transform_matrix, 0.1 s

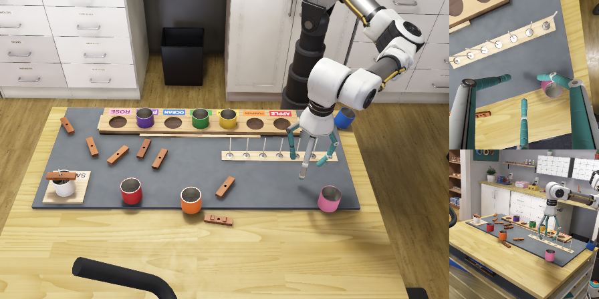R 307 -687 970, -1 0 -100, 97 -24 -1, 68, tips 0 -40 199, 35 20 199, -35 20 199. Base. Camera 533 -1451 1818, -37 58 -72, 82 57 3
matrix: 0.238 0.971 -0.012 0.307 0.971 -0.238 -0.001 -0.687 -0.004 -0.012 -1.000 0.970; gripper: 0.068; thumb: 0.000 -0.040 0.199; index: 0.035 0.020 0.199; middle: -0.035 0.020 0.199
base: 0.000 0.000 0.000

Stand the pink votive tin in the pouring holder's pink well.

matrix: 0.237 0.971 -0.006 0.369 0.971 -0.237 -0.005 -0.693 -0.006 -0.004 -1.000 0.962; middle: -0.035 0.021 0.199
